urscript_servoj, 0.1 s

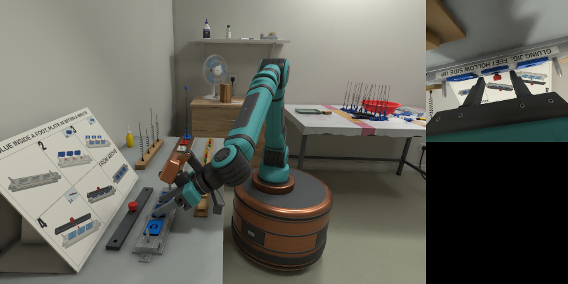R joints -67 30 86 -65 60 103, 580 778 45, 83 -4 -55, 4 100 0, 54. Base. Camera 445 1354 434, -1 -94 -33, -100 0 1
servoj([-1.1697, 0.5255, 1.4954, -1.1283, 1.0423, 1.7897])
rq_move(130)
set_base([0.000, 0.000, 0.0000])

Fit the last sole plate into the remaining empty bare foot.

servoj([-1.1706, 0.5172, 1.4912, -1.1219, 1.0481, 1.7776])
